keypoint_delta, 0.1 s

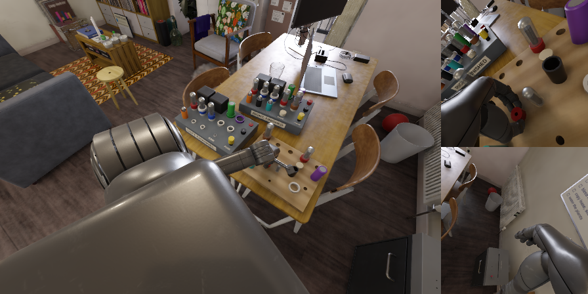R 597 116 33, 0 100 0, 85 0 53, 96, tips 15 -12 123, 21 106 124, 4 106 125, -13 107 122, -28 104 102. L 209 675 392, 0 100 0, -62 0 -79, 19, tips 15 -29 124, 24 -62 125, 6 -63 125, -10 -40 65, -21 -39 58. Base. Head 58 54. Camera 1451, 0 81 58, 100 0 0

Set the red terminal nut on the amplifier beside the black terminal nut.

R500500500500500501500500501 L500496502510500513490500488t502482494i499508498m500508497r500500497l501500498 B500500500
